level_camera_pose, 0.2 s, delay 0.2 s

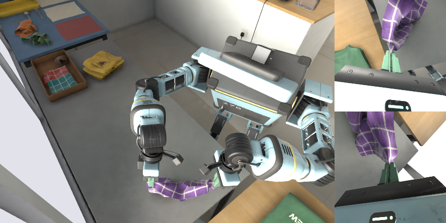R -55 740 311, -6 96 -27, 0 -27 -96, 2. L 171 739 309, -13 99 -4, -11 2 99, 2. Base. Camera 954, 0 76 65, 100 0 0
R486685328494596473500473404002 L543685327487599496489502599002 B500500500

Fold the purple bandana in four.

R492675326494594465512466407003 L552675330483598495482502598003
